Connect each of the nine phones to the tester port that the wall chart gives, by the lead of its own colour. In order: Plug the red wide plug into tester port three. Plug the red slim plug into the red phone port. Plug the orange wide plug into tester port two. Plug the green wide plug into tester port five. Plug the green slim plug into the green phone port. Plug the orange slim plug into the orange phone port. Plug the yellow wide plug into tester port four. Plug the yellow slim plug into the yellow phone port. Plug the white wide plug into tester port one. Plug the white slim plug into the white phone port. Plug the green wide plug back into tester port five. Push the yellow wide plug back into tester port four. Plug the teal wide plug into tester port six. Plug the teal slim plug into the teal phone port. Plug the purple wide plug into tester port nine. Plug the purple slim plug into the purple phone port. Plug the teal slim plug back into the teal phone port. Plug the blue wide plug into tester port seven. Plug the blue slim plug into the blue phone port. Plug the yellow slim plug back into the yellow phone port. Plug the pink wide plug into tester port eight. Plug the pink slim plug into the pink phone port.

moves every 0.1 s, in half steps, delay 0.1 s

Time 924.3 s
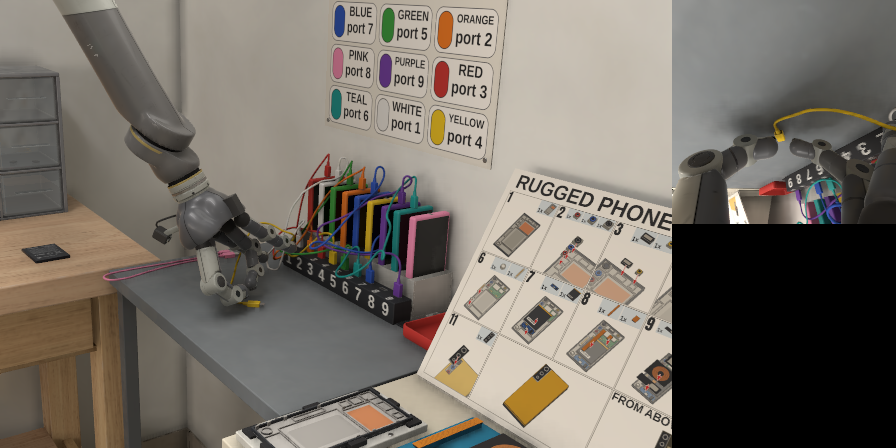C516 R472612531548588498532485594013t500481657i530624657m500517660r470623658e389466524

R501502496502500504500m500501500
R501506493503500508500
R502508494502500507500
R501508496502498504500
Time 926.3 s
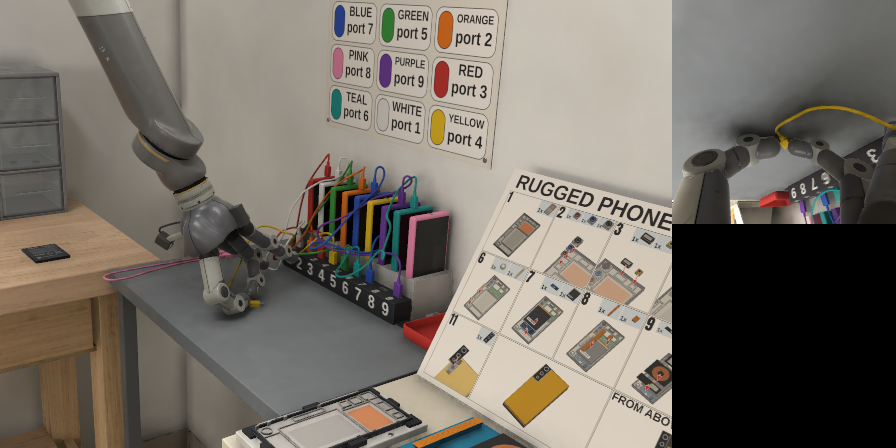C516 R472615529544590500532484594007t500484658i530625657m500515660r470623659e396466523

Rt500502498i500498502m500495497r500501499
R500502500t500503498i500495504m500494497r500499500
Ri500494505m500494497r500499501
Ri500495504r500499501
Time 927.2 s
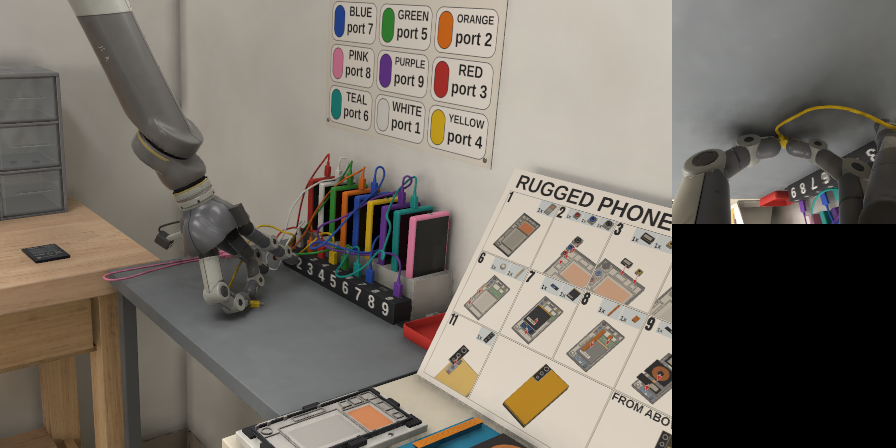C516 R472615529544590500532484594004t500484658i530617663m500512659r470620662e396465522

R499470502t500503499m500497499r500499500
R500478500t500502501i500509493m500499502r500505495
Rt500503501m500498502
Rt500504501m500497502
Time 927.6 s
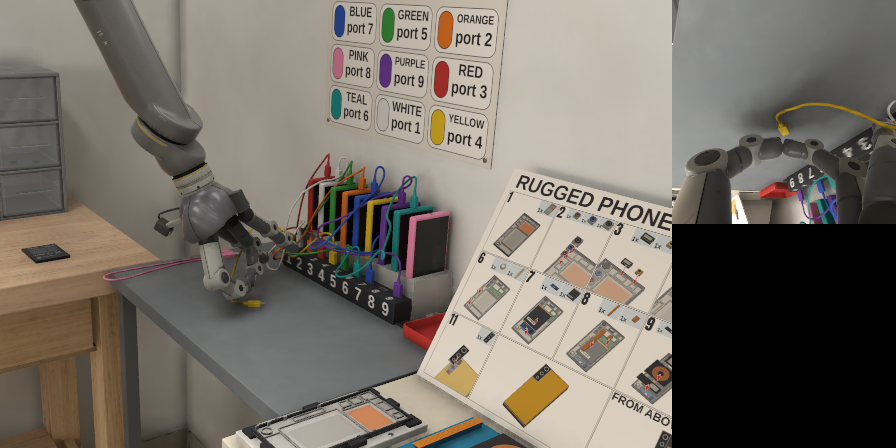C516 R472609529544590500532484593000t500487657i530617663m500508659r470619661e396460520

R500500500t500505500m500495500
Rt500505500m500495500
Rt500506499m500495499
hold
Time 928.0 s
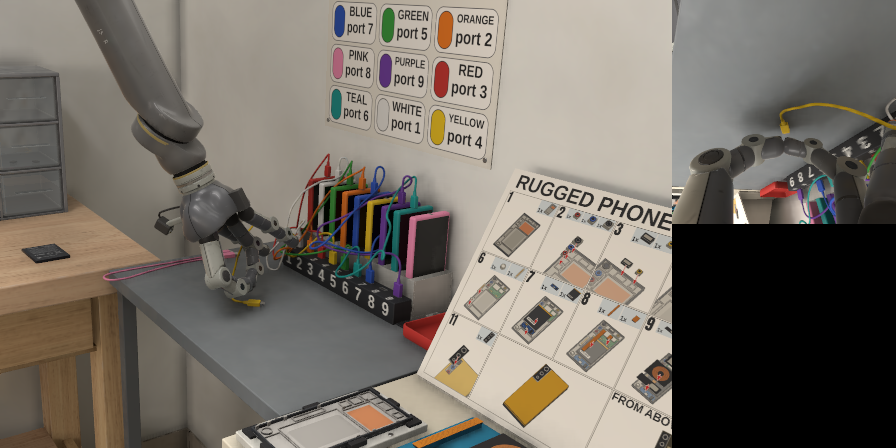C516 R472609529544590500532484594000t500489659i530624657m500508662r470624657e396460520

Rt500504496i500499501m500492495r500499501
Rt500509493i500495504m500485490r500495504
Rt500512491i500493506m500479486r500493506
Rt500513491i500493506m500479486r500492506
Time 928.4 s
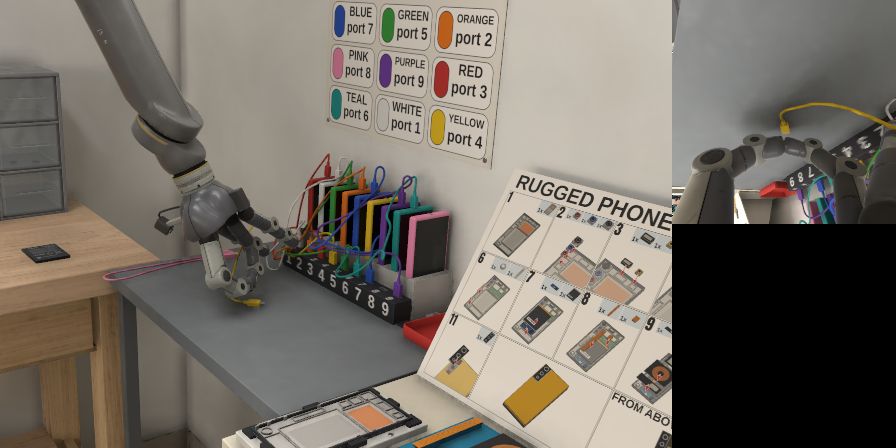C516 R472609529544590500532484594000t500490659i530623658m500508662r470623658e396460520

Rt500512492i500492506r500492506
Ri500492506r500492506
Ri500492506r500492505
Ri500492505r500492505
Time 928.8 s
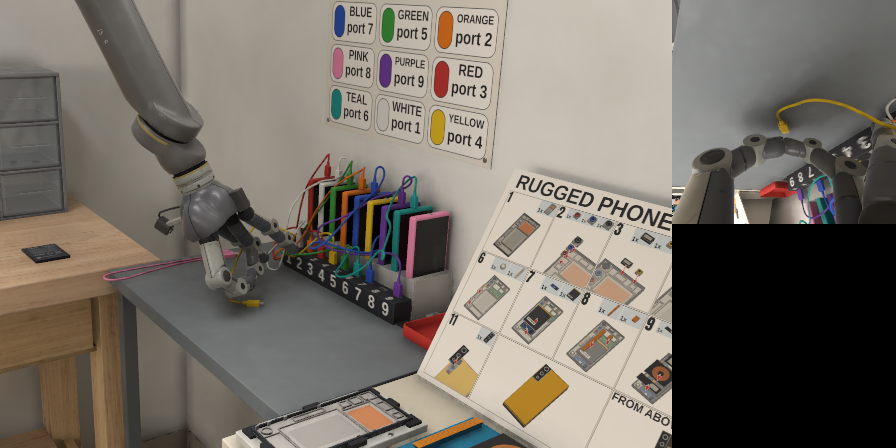C516 R472609529544590500532484594000t500490658i530613666m500507661r470613665e396460520

Ri500493505r500492505
Ri500496503r500492504
Ri500497502r500492504
Ri500502499r500493504
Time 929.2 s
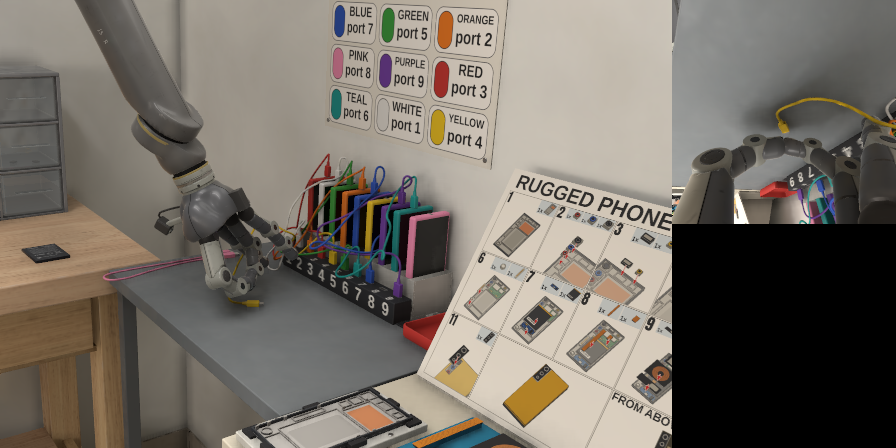C516 R472609529544590500532484594000t500490658i530606671m500507661r470604671e396460520

hold
Rr500495503
Ri500503498
hold
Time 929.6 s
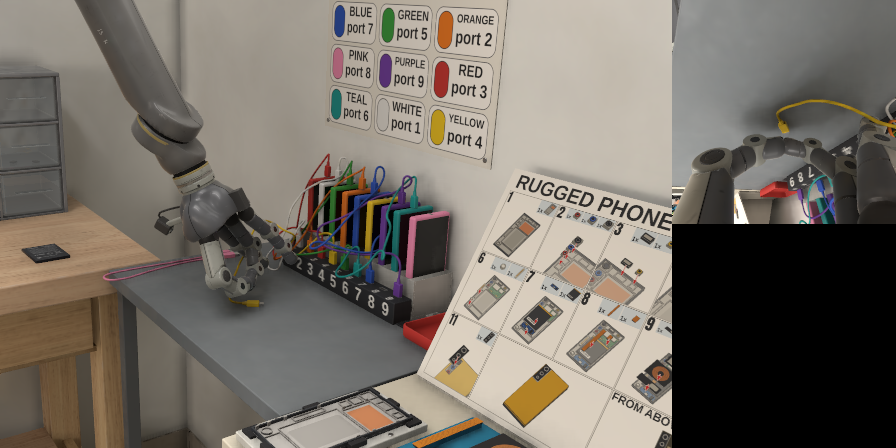C516 R472609529544590500532484594000t500490658i530606672m500507661r470597675e396460520

hold
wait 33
Rt500510494i500505497m500483489r500504498
Rt500501496i500505496m500495494r500516491
Rt500492499i500511492m500507498r500524485
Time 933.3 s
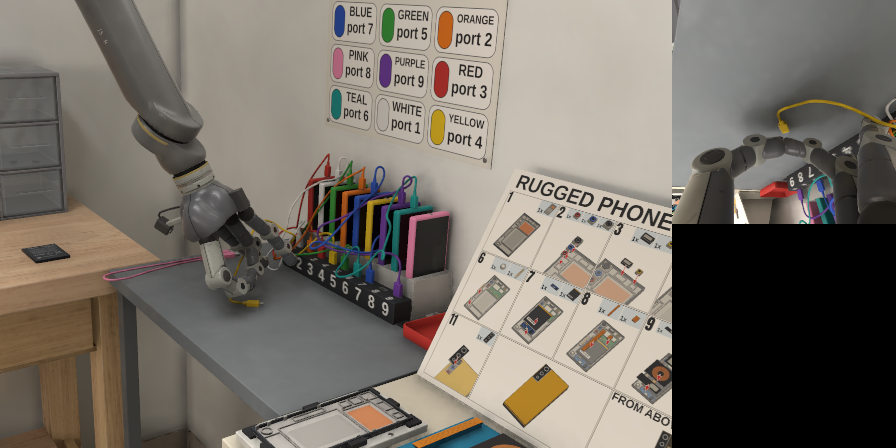C516 R472609529544590500532484594000t500490658i530608670m500507661r470596675e396460520

Rt500490500i500516487m500511499r500521487
Rr500514490
Rr500508493
Rt500498500
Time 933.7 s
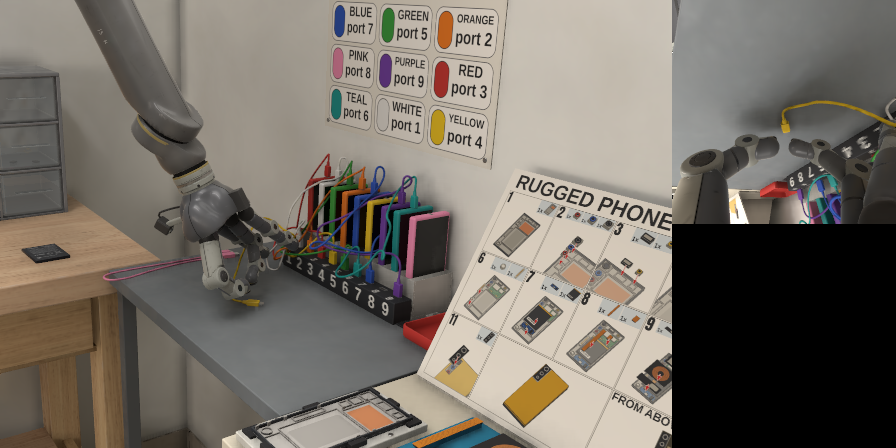C516 R472609529544590500532484594012t500481658i530623659m500517660r470621660e396460520

Rr500505496
R499506502r500505496
R499516504499502502500
R498522506496502502500r500503497
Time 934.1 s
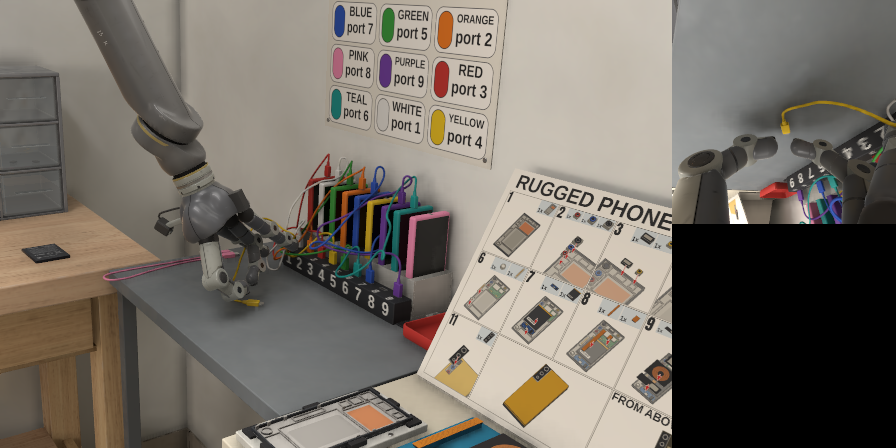C516 R472610529544590500532484593014t500480658i530624657m500518660r470623659e396460521

R499520504497502500500
R500516503
R501516498
R500512500
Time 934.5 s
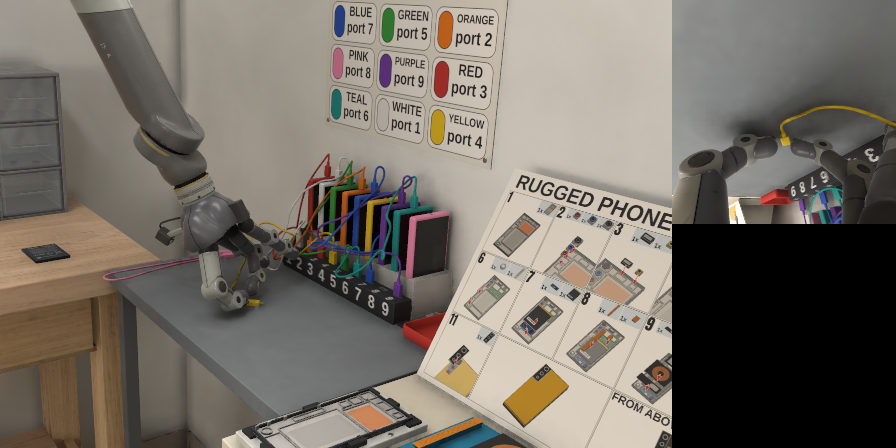C516 R472615530543590498533486593014t500480658i530624657m500518660r470624657e396465522

hold
hold
hold
hold
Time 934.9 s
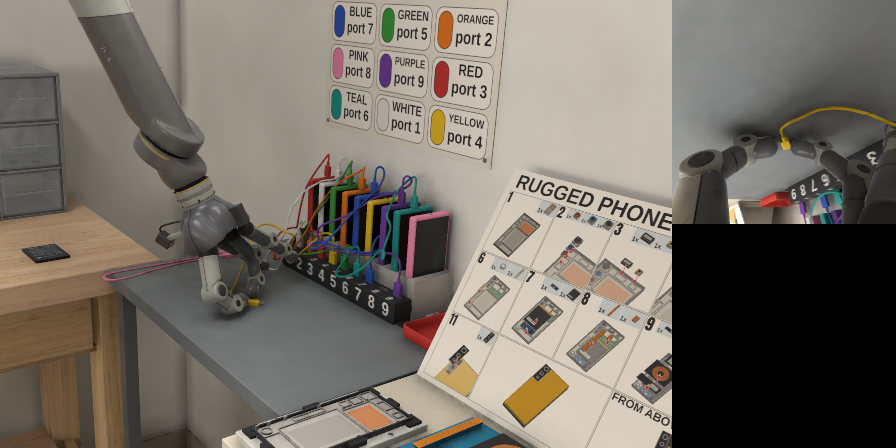C516 R472616530543590498533486593014t500480658i530624657m500518660r470625657e396466523

hold
Rt500505500m500495500
hold
Rm500495500
Rt500504500m500495500
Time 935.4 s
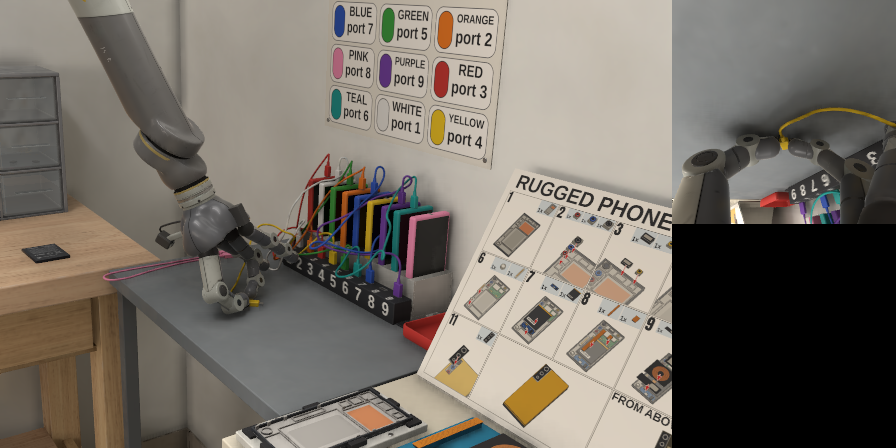C516 R472616530543590498533486593007t500484658i530624657m500515660r470625657e396466523

Rt500501499m500497498r500499501
Rt500502498i500496503m500494497r500496503
Rt500503498i500494505m500494497r500494505
Ri500494505m500494497r500493506
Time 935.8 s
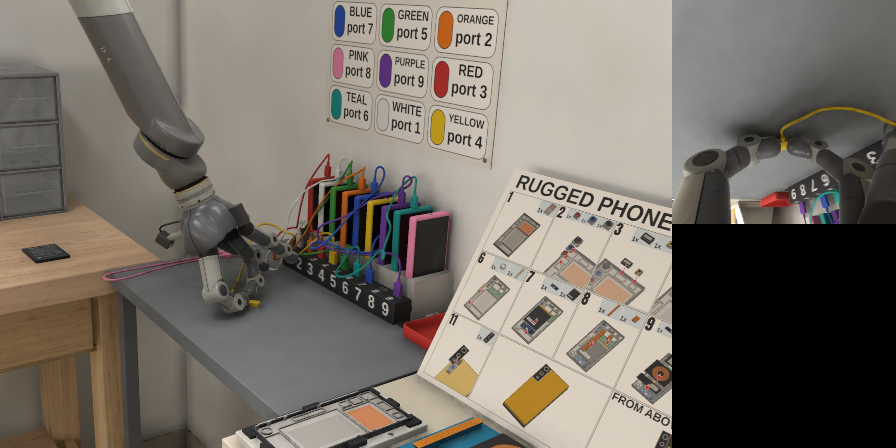C516 R472616530543590498533486593006t500484658i530622659m500513660r470622659e396466523

Rt500504498i500495504m500493497r500494505
Ri500494505r500494505
Rt500505497i500493505m500492496r500495504
hold
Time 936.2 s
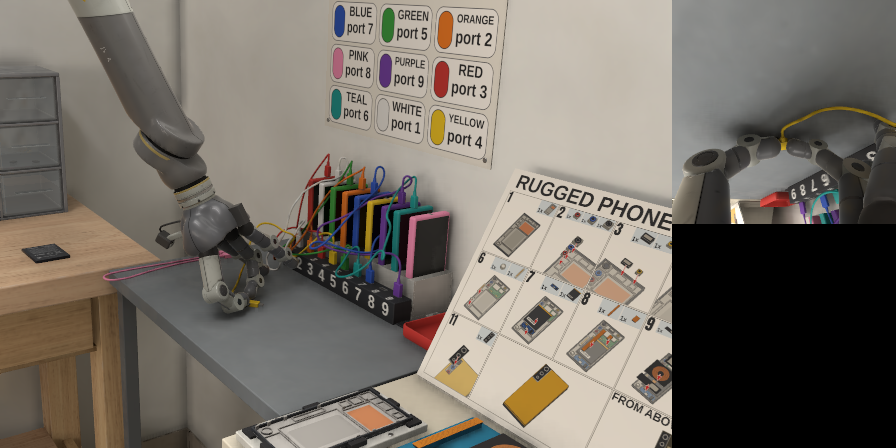C516 R472616530543590498533486593005t500484658i530616664m500513660r470615665e396466523

Rt500506497i500495503m500490495
Ri500496503m500490495r500498501
Rt500507497i500496503
R501496498t500507496i500496503m500488494r500498501
R501488498t500508496i500496503m500487493r500496503
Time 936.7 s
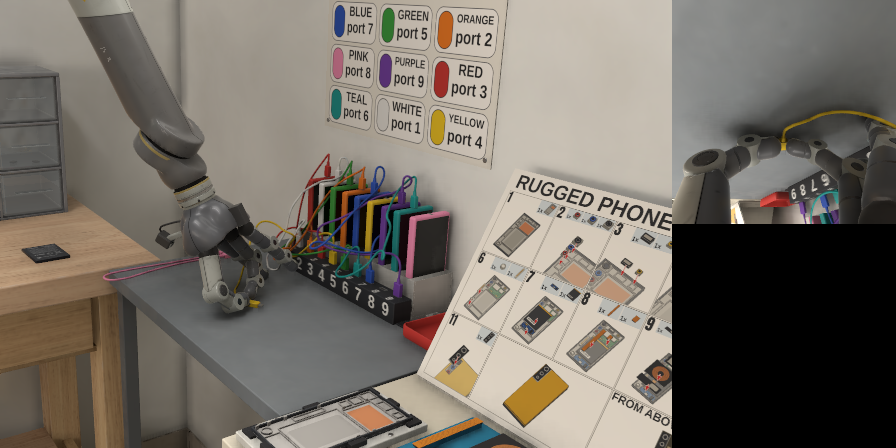C516 R472615530543590498533486593004t500484658i530609669m500512660r470611668e396466523

R502482501i500496502r500494503
R500478500t500509495m500486492r500495503
R500478500
R500480500t500510494i500496502m500484491r500495503
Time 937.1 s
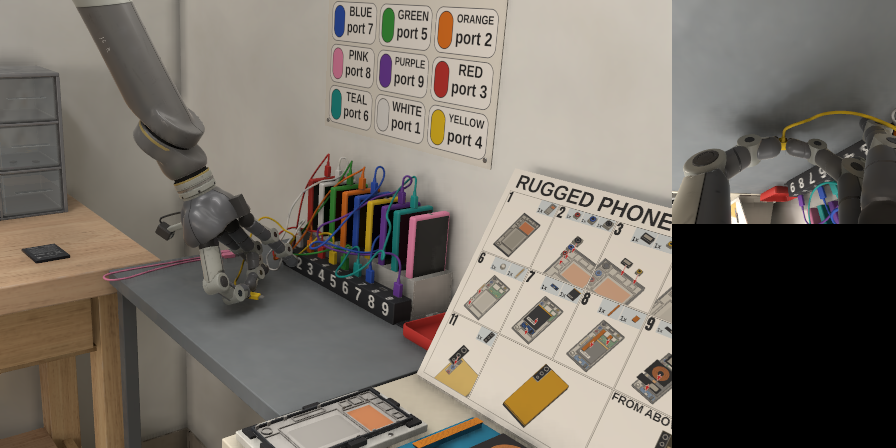C516 R472611530543590498533486593004t500484658i530604672m500512660r470605671e396463521

R500484500
R500492500t500511494i500495503m500483490r500495502
R500498500t500512493i500495502m500482489r500496502
Ri500495502r500496502
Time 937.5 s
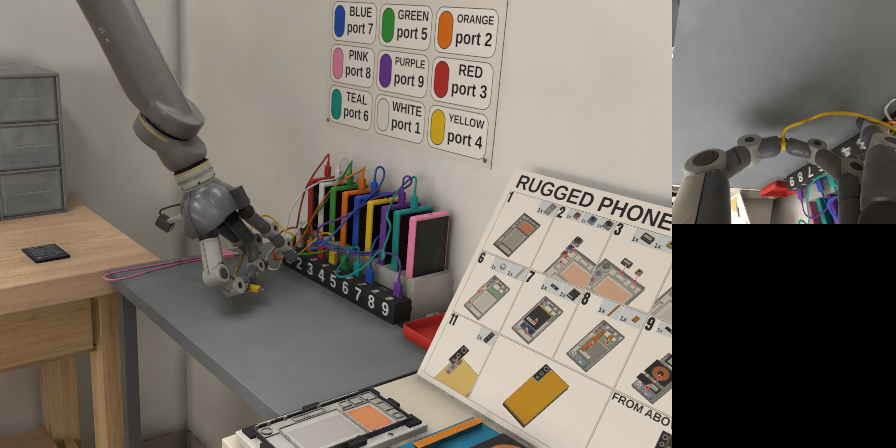C516 R472609530543590498533486593004t500484658i530600674m500512660r470600674e396460520

hold
R500490500500504503500i500498501m500481489r500497501
R500472500503510508500
R503454500507518514500
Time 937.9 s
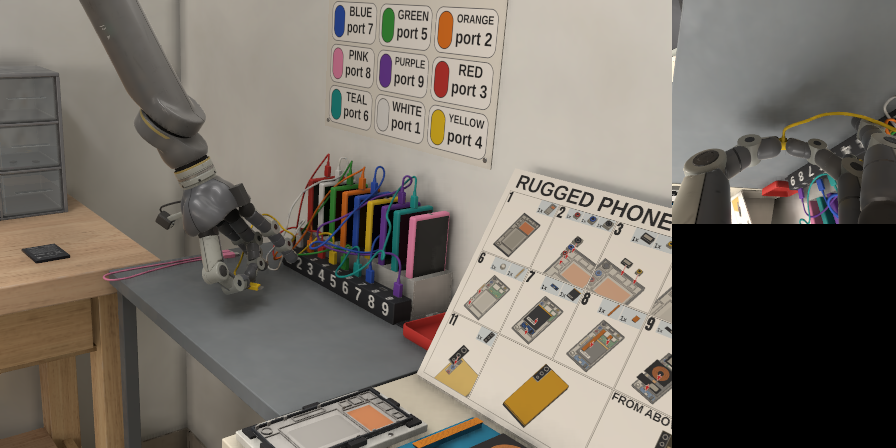C516 R472607530542591498535486592004t500485658i530596676m500512660r470596676e396459520

R504440498508526518500
R505432497510530519500
R507432498510530519500
R508438499511530520500
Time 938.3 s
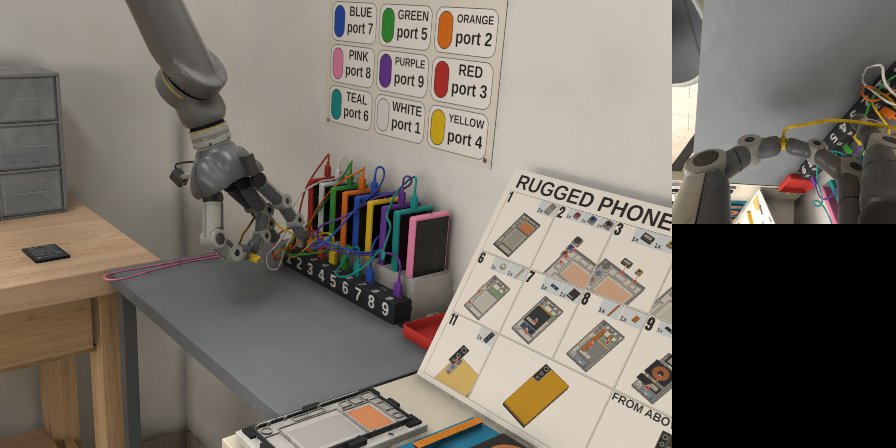C516 R472594530530595497554485583004t500484659i530595676m500512661r470595676e408444508

R510452501514528517500
R510462501517528514500
R510466501520530514500
R510466501520530514500
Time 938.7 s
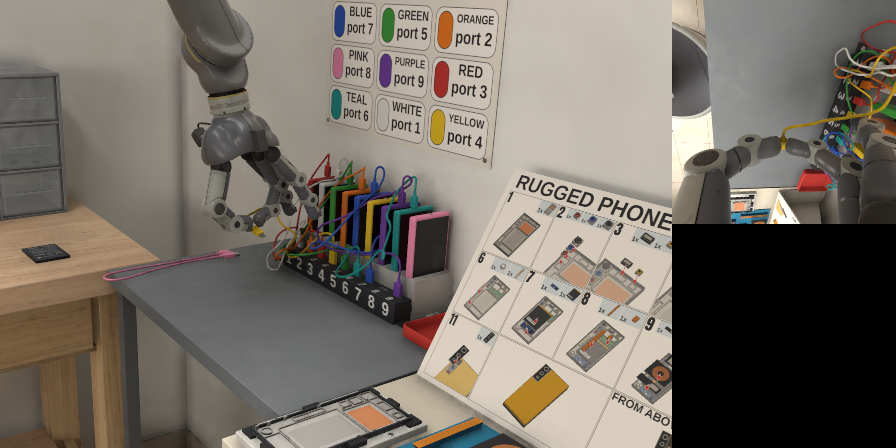C516 R474584530519598503573484567004t500484659i530595676m500512661r470595676e418434495

R511466499518528513500
R513466500518528513500
R511468502518530516500
R514468502520530514500
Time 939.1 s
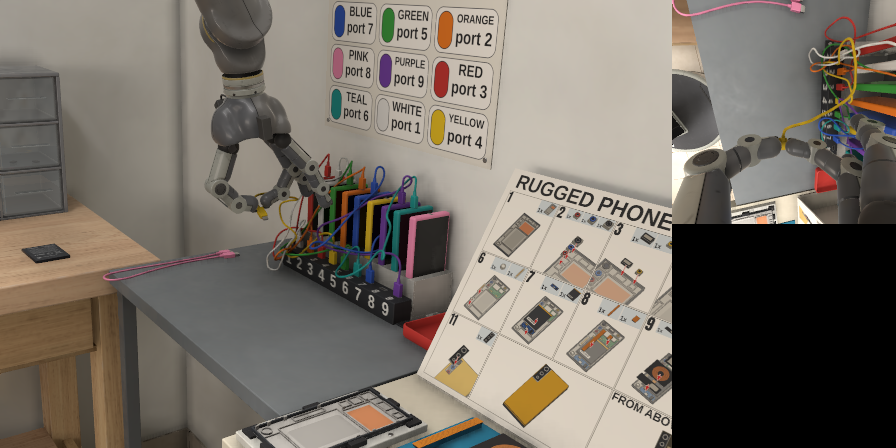C516 R476576531511598514587484546004t500484659i530595676m500512661r470595676e424428484

R516470503518528513500
R516470503519528511500
R516474506521528510500
R517474504522528505500
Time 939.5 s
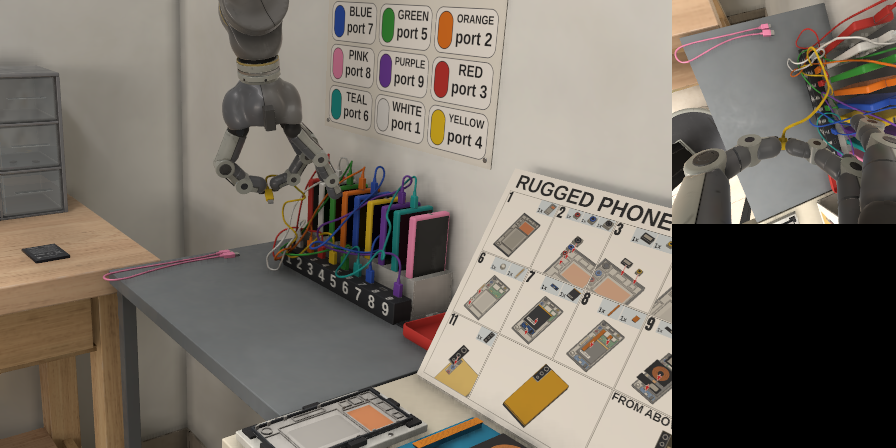C516 R480569532507596526597487523004t500484659i530595676m500512661r470595676e430425474

R519476506523528501500
R520476507521528500500
R522478508523528498500
R522480511523528498500
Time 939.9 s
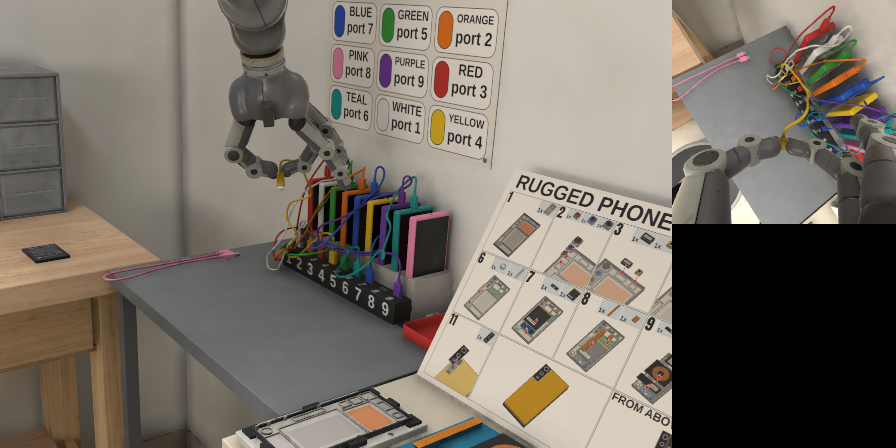C516 R484564534513591539599486499004t500484659i530595676m500512661r470595676e433423464

R522482511523530498500
R522482514523530498500
R522484511523528498500
R525486511524528497500
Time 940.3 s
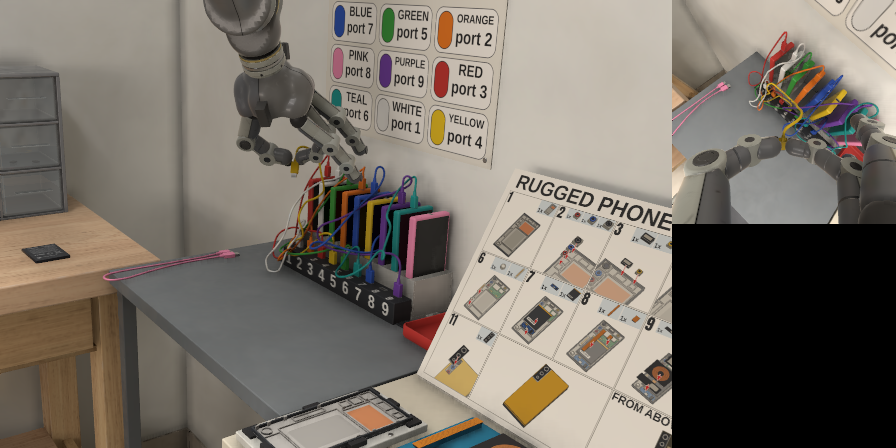C516 R489559537524584549596487474004t500484659i530595676m500512661r470595676e440423452

R526488512525528498500
R533490517524528497500
R539494523521528491500
R545498528519528487500
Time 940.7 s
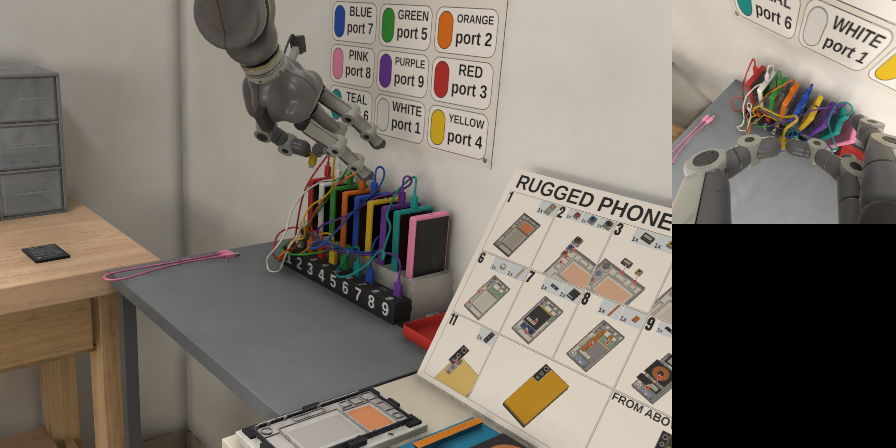C516 R497557540538574556587491452004t500484659i530595676m500512661r470595676e452433436

R549504529519530484500
R550508527519530484500
R548510530519528484500
R548512530517528486500
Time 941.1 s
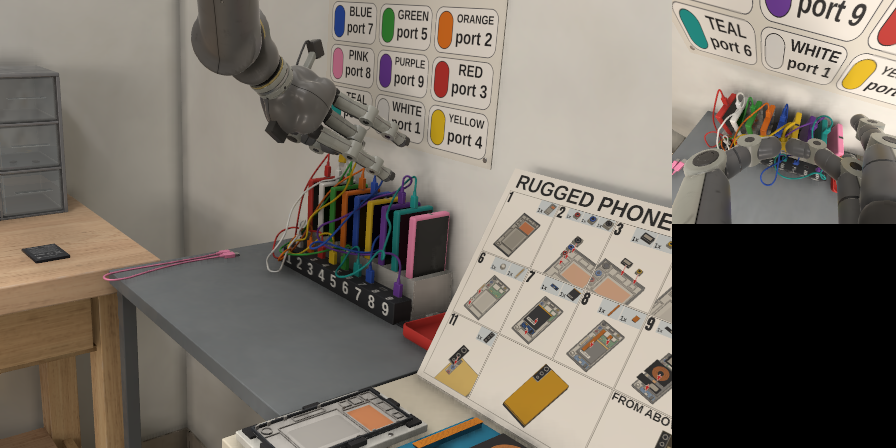C516 R508557546558561554573491432004t500484659i530595676m500512661r470595676e463447434

R542514528516526487500
R537514524512520489500e523556528
R533516523507510492500e516546524
R530516523503504497500e510532522
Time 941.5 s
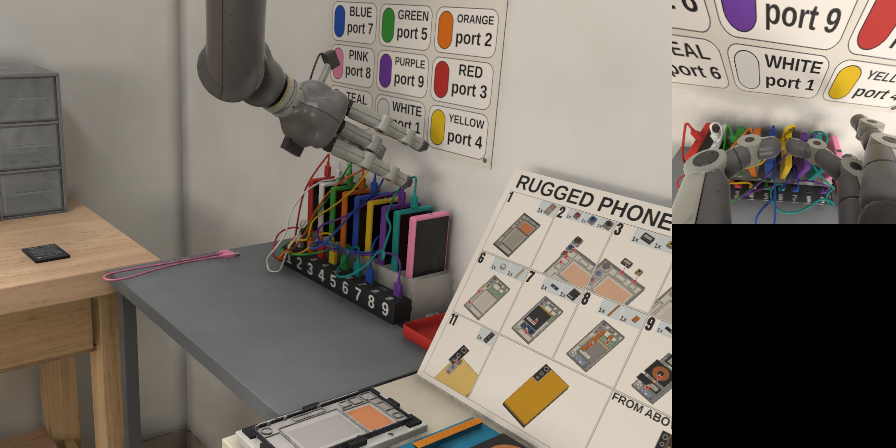C516 R518559551571551549560493420004t500484659i530595676m500512661r470595676e470461440

R527516521
R521514515
R509508508
hold
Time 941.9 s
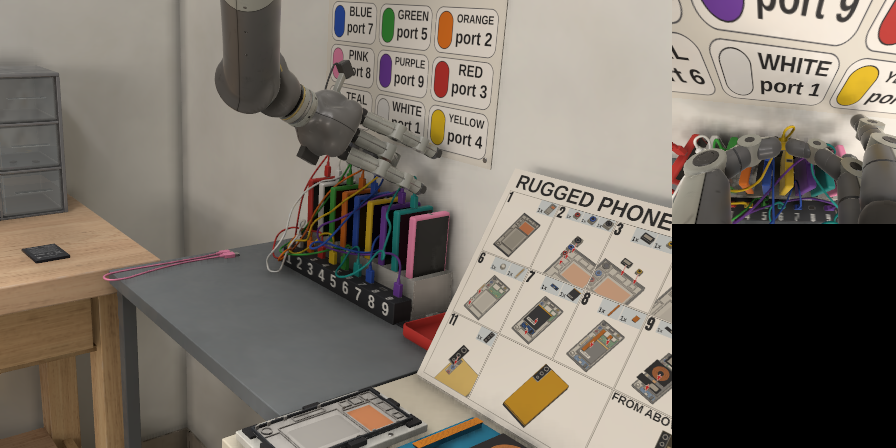C516 R523562556572550548559493419004t500484659i530595676m500512661r470595676e471466444

hold
hold
R502506494498502496500
R502512489497504492500
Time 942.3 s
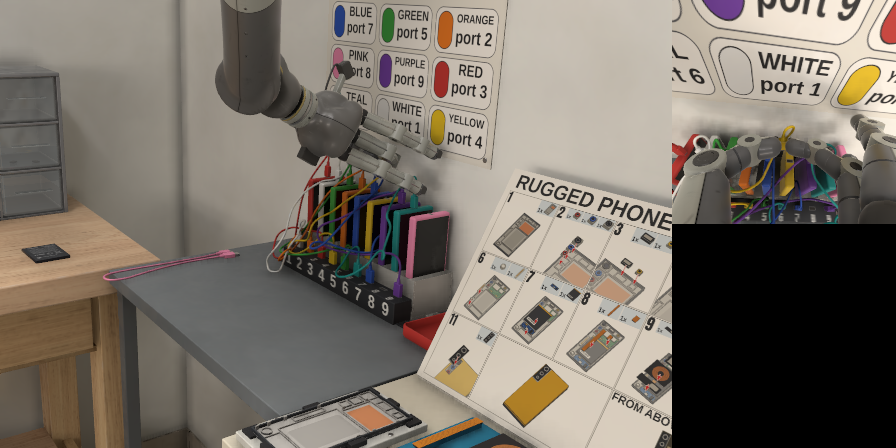C516 R523563555572550548559493419004t500484659i530595676m500512661r470595676e471466445

R500516487496506489500
R500514487496506489500
R498514490498504490500
R498516493498502493500
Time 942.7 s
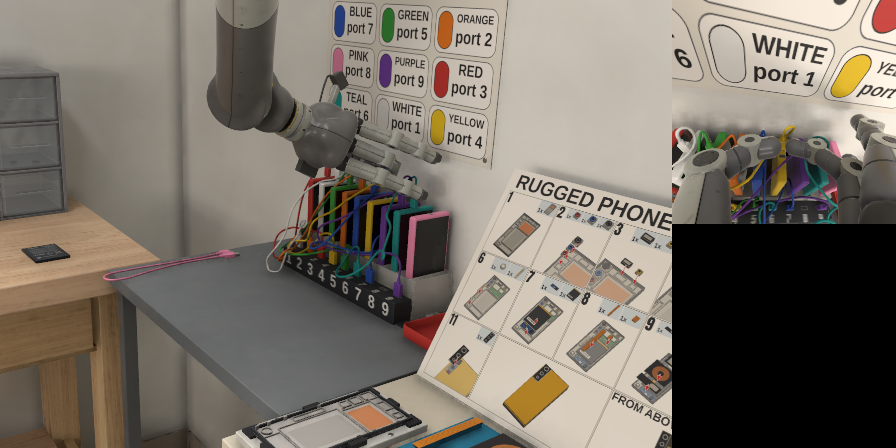C516 R524566552578545544555486418004t500484659i530595676m500512661r470595676e472470447

R501516496498502496500
R501514498498502496500
R500510500
hold
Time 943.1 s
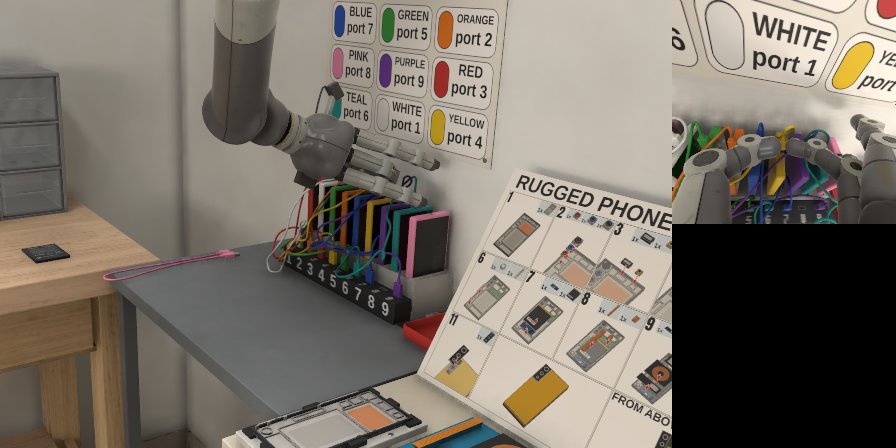C516 R524569552580543542553483417004t500484659i530595676m500512661r470595676e473473448

hold
hold
R499502502
R499506502
R502508501
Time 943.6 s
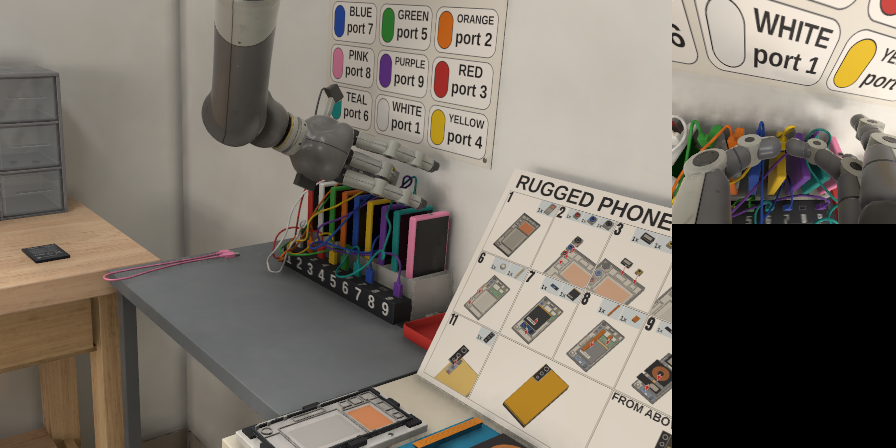C516 R524570552580543542553483417004t500484659i530595676m500512661r470595676e473474449

R502506501
R502506501
R502504501
R502504501
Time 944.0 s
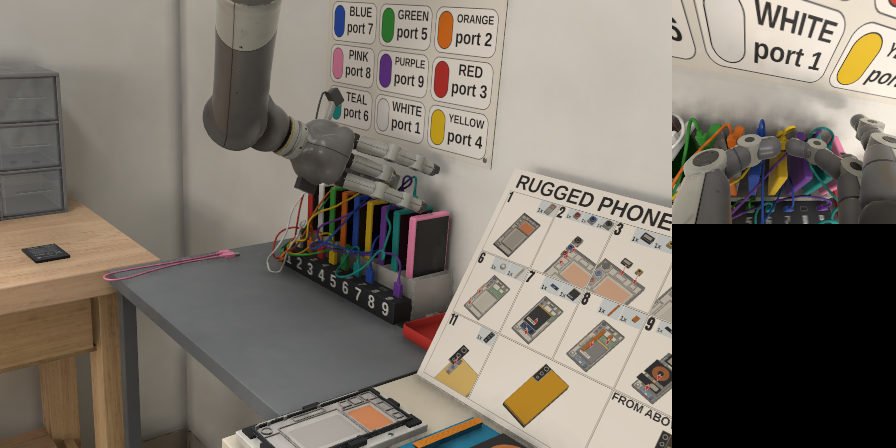C516 R524571552580543542553483417004t500484659i530595676m500512661r470595676e473475449

hold
hold
R500504500t500514491m500478485
R500506500t500516490m500475483
